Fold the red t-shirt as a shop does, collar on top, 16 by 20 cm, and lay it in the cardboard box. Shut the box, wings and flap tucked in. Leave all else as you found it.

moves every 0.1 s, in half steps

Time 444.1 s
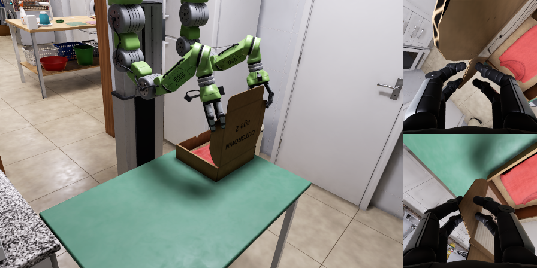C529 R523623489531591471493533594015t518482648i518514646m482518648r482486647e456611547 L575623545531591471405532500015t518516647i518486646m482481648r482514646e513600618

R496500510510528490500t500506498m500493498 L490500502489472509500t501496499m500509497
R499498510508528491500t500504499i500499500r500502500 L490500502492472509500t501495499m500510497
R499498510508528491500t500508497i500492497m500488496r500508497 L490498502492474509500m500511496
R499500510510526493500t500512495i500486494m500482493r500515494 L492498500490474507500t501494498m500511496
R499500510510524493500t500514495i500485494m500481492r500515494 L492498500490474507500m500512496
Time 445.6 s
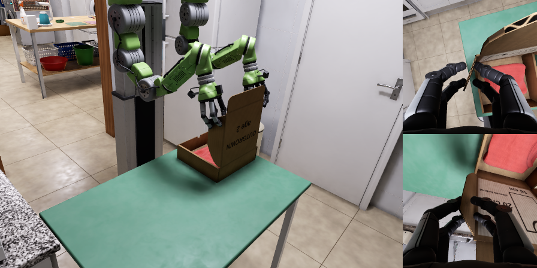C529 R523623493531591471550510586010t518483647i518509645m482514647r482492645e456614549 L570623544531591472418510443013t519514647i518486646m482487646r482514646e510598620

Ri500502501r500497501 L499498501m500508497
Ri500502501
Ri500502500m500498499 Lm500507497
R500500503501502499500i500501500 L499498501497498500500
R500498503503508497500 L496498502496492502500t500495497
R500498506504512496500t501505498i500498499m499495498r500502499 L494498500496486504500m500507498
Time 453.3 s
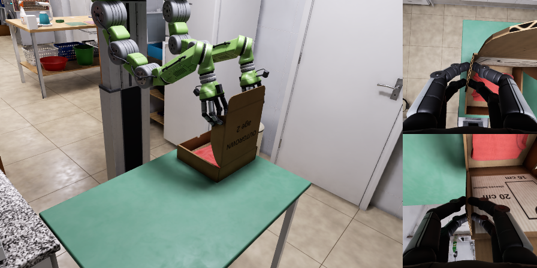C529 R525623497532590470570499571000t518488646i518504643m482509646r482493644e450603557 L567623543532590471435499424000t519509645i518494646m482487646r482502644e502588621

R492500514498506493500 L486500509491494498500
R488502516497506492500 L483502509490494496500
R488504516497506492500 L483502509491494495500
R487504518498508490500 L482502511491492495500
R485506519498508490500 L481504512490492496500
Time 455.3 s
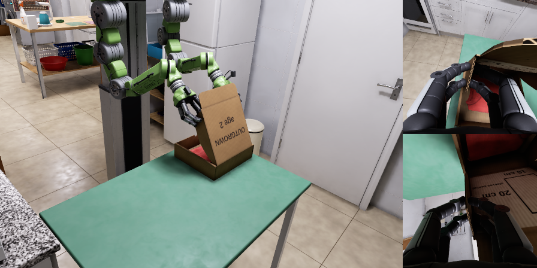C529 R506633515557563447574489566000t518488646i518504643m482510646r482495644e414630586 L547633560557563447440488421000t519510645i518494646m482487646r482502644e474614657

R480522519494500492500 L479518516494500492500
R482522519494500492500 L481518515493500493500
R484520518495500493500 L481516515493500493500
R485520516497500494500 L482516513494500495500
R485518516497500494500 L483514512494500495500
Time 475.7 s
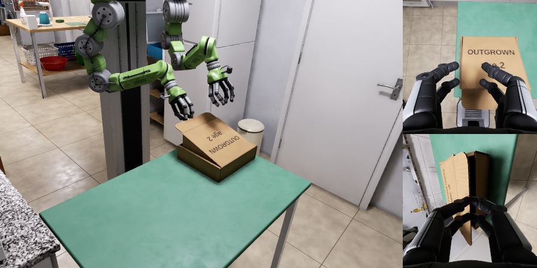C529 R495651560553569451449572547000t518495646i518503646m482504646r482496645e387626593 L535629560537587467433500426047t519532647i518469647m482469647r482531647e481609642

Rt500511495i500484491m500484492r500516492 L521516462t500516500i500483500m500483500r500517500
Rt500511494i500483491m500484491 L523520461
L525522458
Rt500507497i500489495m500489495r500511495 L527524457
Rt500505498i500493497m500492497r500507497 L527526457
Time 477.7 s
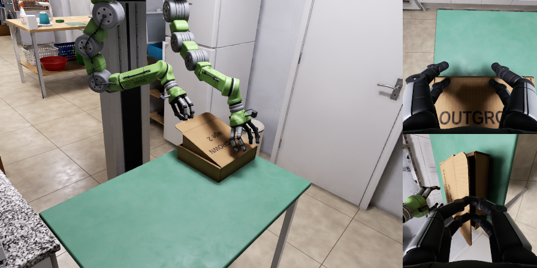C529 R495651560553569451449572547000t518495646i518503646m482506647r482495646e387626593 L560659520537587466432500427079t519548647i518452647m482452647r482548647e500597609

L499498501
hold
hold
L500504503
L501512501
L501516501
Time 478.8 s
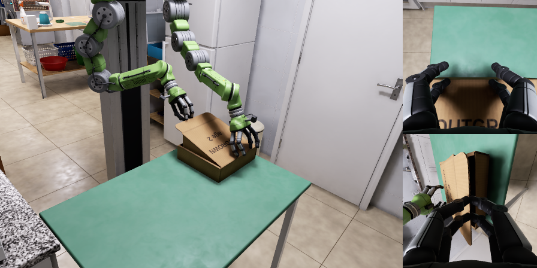C529 R495651560553569451449572547000t518494647i518505647m482504646r482496646e387626593 L561664519537587466432500427079t519548647i518452647m482452647r482548647e501597608

Rt500507497i500490496m500492497r500508497
Rt500508497i500488495m500491496r500509496
Rt500508496i500487494m500490495r500510495
Rt500503498i500495497m500498498r500502498
Rm500499499r500502499 L499500504
Rm500499499r500501499
Ri500495498m500499499r500501499
hold
Rt500506498i500492497m500494497r500506497
Rt500506497i500491496m500493497r500507497
L499502504r500499499
Rm500492497r500508497 L499504504
Rt500506498i500491496
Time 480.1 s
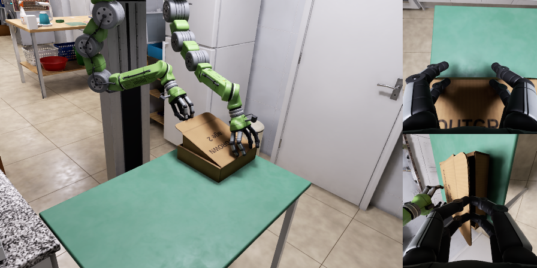C529 R495651560553569451449572547000t518494646i518505646m482506646r482494645e387626593 L561664520537586466432499427079t519548647i518452647m482452646r482548646e501597608

Rt500507497i500490495m500490496r500510496 L500506503r500499500
hold
Rt500507497i500491496m500492497r500508497 L499508504r500499501
Ri500490496m500490496r500510496
Ri500491497m500491497r500509497
hold
L499510504
hold
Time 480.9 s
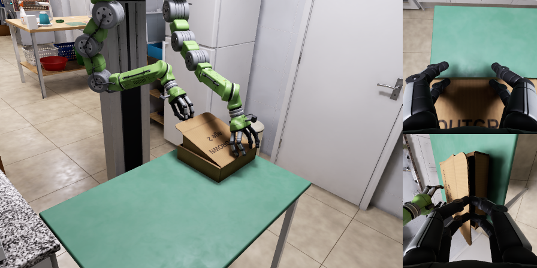C529 R494651560553569451449572547000t518494646i518505647m482506647r482494646e387626593 L561664519537586465432499427079t519548647i518452647m482452646r482548646e501597608

Lr500499501
Lm500499501
R501502501
R503504500
R503506500 Lr500500501
R501508501
R501510501
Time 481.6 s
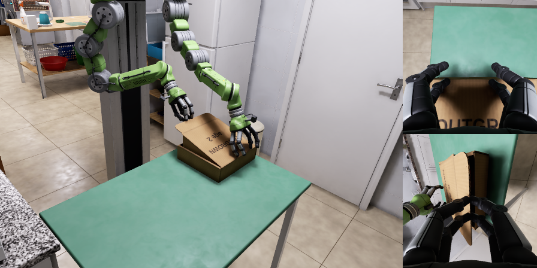C529 R495652560553569451449572547000t518494646i518505647m482504646r482496646e387626593 L561664519537586465432499427079t519548647i518452647m482452647r482547647e501597608

R500512503
R500514503500502497500
R501514501
R501512501499500499500
R503512500m500494496r500506497 Lm500499500r500501500
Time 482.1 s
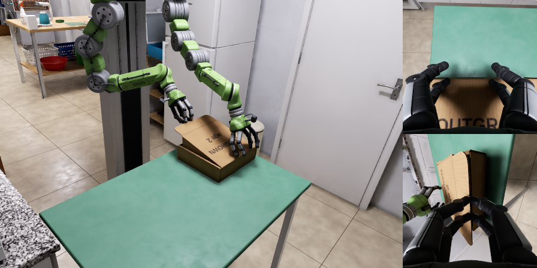C529 R494655561554568450450573547000t518494646i518505647m482504646r482496646e385626593 L561664519537586465432499427079t519548647i518452647m482452647r482547647e501597608

R503512500497500497500t500504499i500495498m500498499r500502499
R504512498m500498499r500501499
R504512498t500503498m500499499r500500499 Lm500499499
R506512497499500499500i500495497m500499499r500499499
R506512497497500497500m500500499
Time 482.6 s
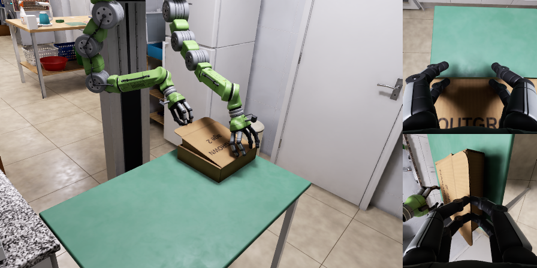C529 R494658561555567450451574546000t518493646i518506647m482505645r482497644e384627593 L561664519537586465432499427079t519548647i518452647m482452646r482548647e501597608

R506512497497500497500r500498500
R506512497497500497500i500495498m500501500r500498500 L499510504501500499500m500500501
R507512495497500497500m500502500r500497500
R507512495497500497500 L497512503m500501501
R508510494496500496500m500502500r500498500
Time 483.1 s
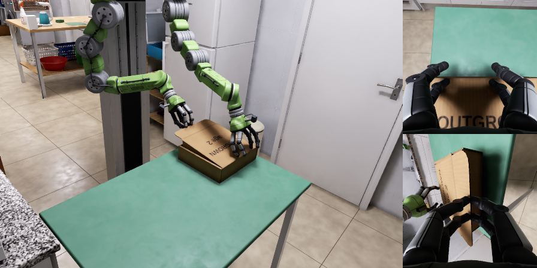C529 R495661560556565448452576544000t518493646i518506646m482506644r482493644e384627593 L561664519537586465432500426079t519548647i518452647m482451647r482548647e501597607

R508510494496500496500 L497512506
R510510493496500496500 Lr500501500
R511510494i500495498 Lm500502500
R511508494497500494500m500498500r500502500
R511508494497500494500t500502499r500503500
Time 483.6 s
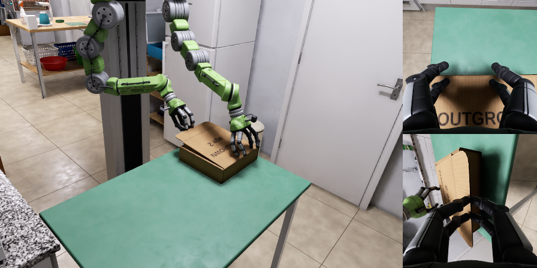C529 R496663559557562446454578542000t518494646i518506646m482508644r482492644e383628593 L561664519538586465432500426079t519548647i518452647m482451647r482548647e501597608

R511508494496498496500t500504499i500493498m500495500r500506499 L496514504
R510508493496498496500t500504498i500492497m500493498r500507498
R510506493m500492498r500507498 L496512504
R512504492497500497500t500504498i500492497 Lm500502500
R511504494497500497500t500503499m500492498r500506498 L497512506
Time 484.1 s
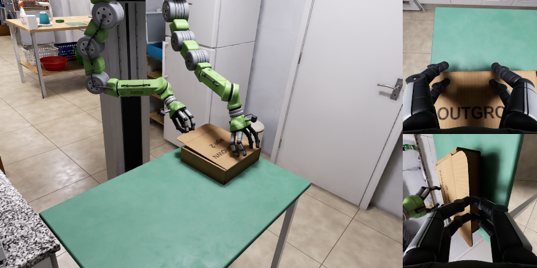C529 R497666557559559445457581540000t518496645i518504645m482506645r482496645e384628593 L561664519538586465432500426079t519548647i518452647m482452646r482548646e501596607

Rm500493498 Lm500502501
Rt500504499i500492497m500492498r500506498
R506498497
Lr500499501
Ri500492497m500492497r500507498
hold
Lm500501500r500499500
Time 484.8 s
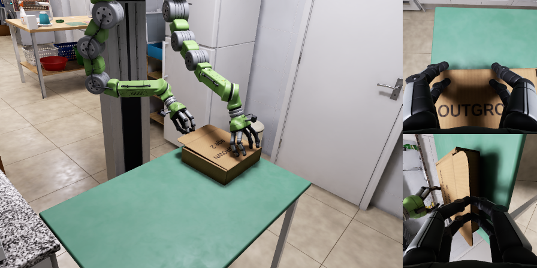C529 R498666557560558445457581539000t518496646i518504646m482505646r482497645e384628593 L561664519538586465432500427079t519548647i518452647m482452647r482549647e501597607

hold
Rt500505498
hold
R503498500t500505498i500492496m500493497r500504498
R500498503501502501500t500501499i500497498m500498499r500499500 L497510503
R496498507503502503500t500497500i500503499m500503500r500494501 L497508500r500498500
R490496510504500504500t500495500i500505500m500506501r500491501 L499506499500500500500m500501500
R486496512504500504500i500504500m500506501 L499504499499500499500m500501500
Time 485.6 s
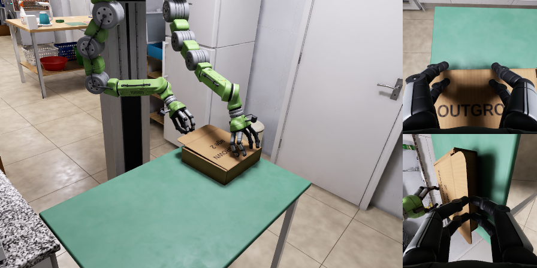C529 R497666559558561446455580541002t518491647i518509647m482509646r482491646e383628593 L561664519537586466432500427079t519548647i518452647m482451646r482548646e501596607

R485496513506500505500 L498502496r500499501
R484498515506500505500m500501500 L500500494499500499500
R485498516505500507500 L501498493497500497500
R486498515505500507500r500501500 L501496493r500501501
R486496515507500507500m500499500 L500494494
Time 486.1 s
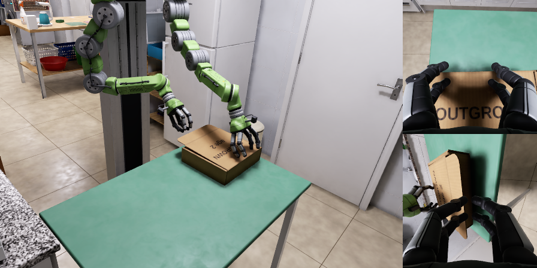C529 R493666562555566449452575545005t518489647i518511647m482511647r482489646e381627592 L561664517538585465432500427079t519548647i518452647m482452647r482546647e501596607

R485498516506500505500 L500492494r500502500
R485498513506500505500 L498490496497500497500
R486496512504500504500 L498492496
R489496512504500504500 L499494499
R493500510502500504500 L500494500
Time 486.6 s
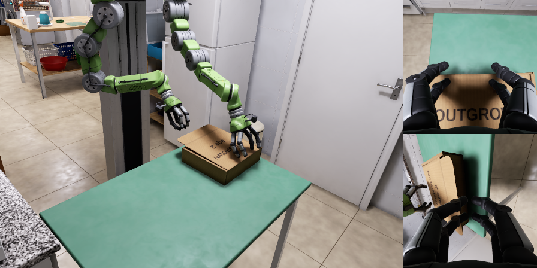C529 R489665565552571452448570549005t518489647i518511647m482510647r482490646e380626592 L561662516539584464432500427079t519548647i518452647m482452647r482548647e501595606

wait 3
R499498501
hold
hold
L497498503
hold
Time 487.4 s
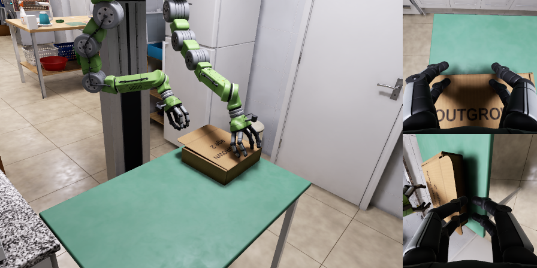C529 R489665565551571452448570548005t518489647i518511647m482510647r482490646e380626592 L561662516539584463432500427079t519548647i518452647m482452647r482548647e501595606

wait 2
R499498504 L500496503
hold
R499496501e501514501 Le500512500
Re504524501 Le499522501
Re504530501 L497498503e499528501
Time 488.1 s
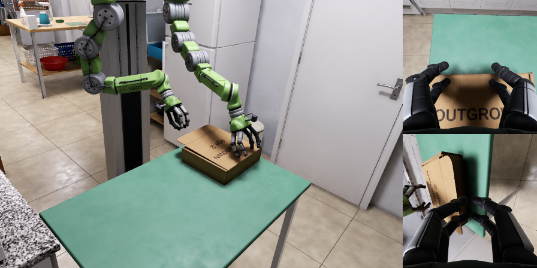C529 R489665565551571452448570548005t518489647i518511647m482510647r482490646e380629592 L561662516539584463432500427079t519548647i518452647m482452647r482548647e501598606

Re507530501 Le499526501
Re507530501 Le499528499
Re510528501 Le500524497
Re508526500 Le500520497
Re507524501 Le500518497
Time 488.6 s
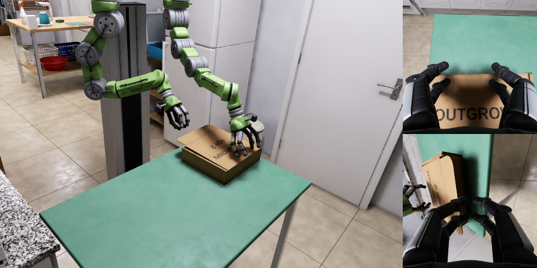C529 R489665565551571452448570549005t518489647i518511647m482510647r482490646e382636592 L561662516539584463432500427079t519548647i518452647m482452647r482548647e500605607

Re507522501 Le500516497
Re507520501 Le501514496
Re507518501 Le501512496
Re507514501 Le501510496
Re506512500 Le501508496
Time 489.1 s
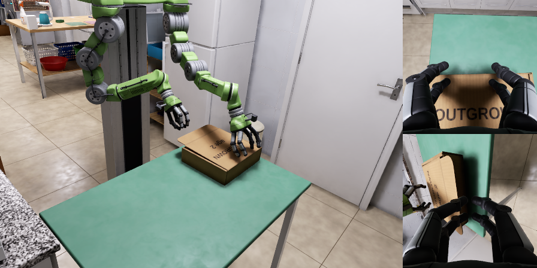C529 R489665565551571452448570548005t518489647i518511647m482510647r482490646e383641592 L561662516539584463432500427079t519548647i518452647m482452647r482548647e500609607

Re506510500 L500500503e501506496
Re504510501 Le500506497
R499500501e504508501 Le500506497
Re504508501 Le500504497
Re504508501 Le500504497
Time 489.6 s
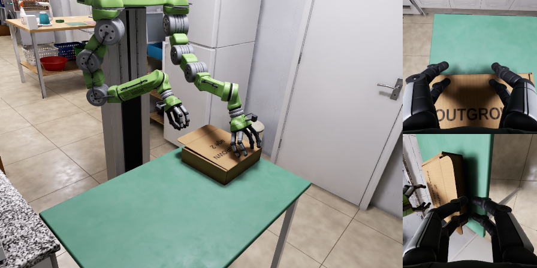C529 R489665565551571452448570549005t518489647i518511647m482510647r482490646e384643592 L561662516539584463432500427079t519548647i518452647m482452647r482548647e500611607

R500500503e504508501 Le500504497
Re504506501 Le500504497
Re504504501 Le500502497
Re503504500 Le500502497
Re503504500 L499500501e500502497
